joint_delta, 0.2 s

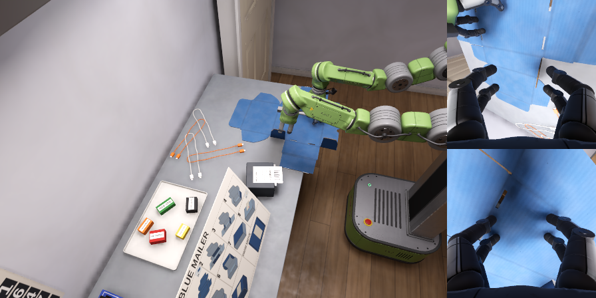R joints -16 13 43 48 48 -132 -61, 569 -59 17, 1 1 -100, -58 82 0, 80, tips 19 -48 146, 18 48 146, -18 48 147, -18 -48 147. L joints 2 32 41 35 70 -125 -39, 670 109 125, 11 -43 -90, -1 90 -43, 80, tips 19 48 147, 18 -48 147, -18 -48 147, -18 48 147. Torso joints 685. Base. Camera 579 966 1036, 27 -55 -79, -94 -32 -9

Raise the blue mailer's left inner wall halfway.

R499498495502495507497499t500500500i500499501m500500500r500502500 L538408575529551442511501t500500500i500500500m500500500r500500500 B500500500
